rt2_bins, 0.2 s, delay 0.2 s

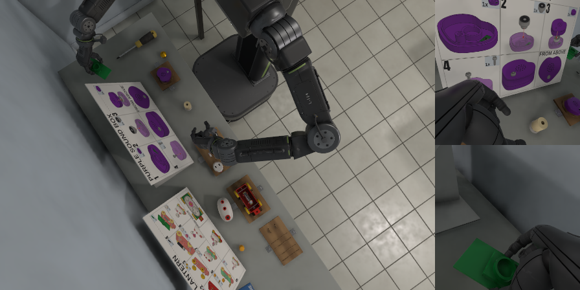R 593 -221 823, -8 21 -97, 94 35 0, 29, tips 13 10 104, 14 67 106, 5 38 53, -8 35 47, -18 35 43. L 383 244 927, -38 -69 -61, -90 13 41, 23, tips 13 -15 104, 13 -65 105, 5 -36 62, -8 -34 55, -18 -33 50. Base. Camera 430 413 2058, -5 -7 -100, -82 57 1

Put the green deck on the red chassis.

0 97 136 138 128 128 107 211 128 128 128 128 128 128 128 128 128 128 128 128 128 128 128 128 128 128 128 128 128 182 128 128 128 128 128 128 128 128 128 128 128 128 128 128 128 128 128 128
